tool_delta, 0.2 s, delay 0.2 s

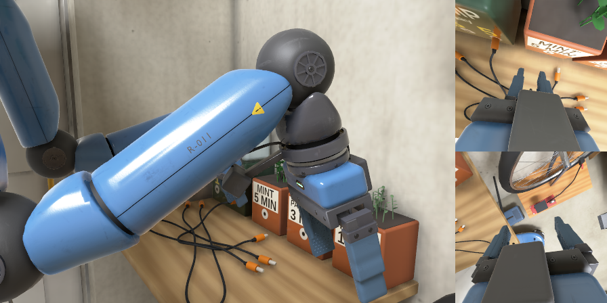R 129 213 413, 29 95 7, 24 0 -97, 94. L 21 312 943, 33 92 23, 57 0 -82, 30. Base. Camera 396, 0 20 98, 100 0 0

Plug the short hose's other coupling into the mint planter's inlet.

R500500500 L486579515502501494500 B500500500
